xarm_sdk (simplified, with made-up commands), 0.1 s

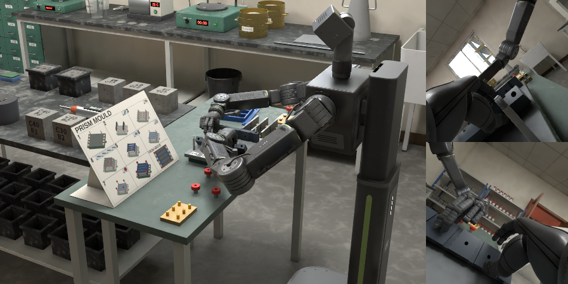R 543 35 885, -20 64 -74, 0 76 65, 39, tips 13 13 104, 20 64 105, 6 65 105, -8 34 55, -18 33 50. L 442 36 870, 6 -62 -78, -9 78 -62, 14, tips 12 -21 104, 18 -47 105, 6 -48 105, -8 -35 47, -18 -36 43. Base. Camera -495 1892 1815, 44 -80 -41, -88 -48 -1
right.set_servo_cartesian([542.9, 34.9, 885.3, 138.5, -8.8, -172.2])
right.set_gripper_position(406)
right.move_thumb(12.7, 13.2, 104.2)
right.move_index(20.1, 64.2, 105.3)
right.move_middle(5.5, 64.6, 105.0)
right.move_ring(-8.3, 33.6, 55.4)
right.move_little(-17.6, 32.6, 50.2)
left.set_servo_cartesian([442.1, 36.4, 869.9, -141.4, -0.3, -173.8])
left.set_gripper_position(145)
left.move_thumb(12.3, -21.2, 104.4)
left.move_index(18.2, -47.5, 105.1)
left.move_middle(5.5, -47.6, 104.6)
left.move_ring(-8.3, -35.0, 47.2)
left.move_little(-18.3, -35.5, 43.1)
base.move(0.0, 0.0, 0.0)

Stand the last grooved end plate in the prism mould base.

right.set_servo_cartesian([542.4, 34.1, 884.3, 145.5, -7.3, -172.7])
right.set_gripper_position(230)
right.move_thumb(13.7, 29.2, 101.2)
right.move_index(19.1, 56.2, 103.3)
right.move_middle(5.5, 57.6, 103.0)
right.move_ring(-8.3, 33.6, 53.4)
right.move_little(-17.6, 32.7, 48.2)
left.set_servo_cartesian([442.0, 30.9, 873.6, -153.5, 0.0, -173.8])
left.set_gripper_position(4)
left.move_thumb(17.2, -58.9, 85.6)
left.move_index(16.4, -30.0, 96.9)
left.move_middle(4.3, -30.9, 94.9)
left.move_ring(-9.1, -35.7, 46.5)
left.move_little(-18.0, -35.6, 43.1)
base.move(0.0, -0.1, 0.0)
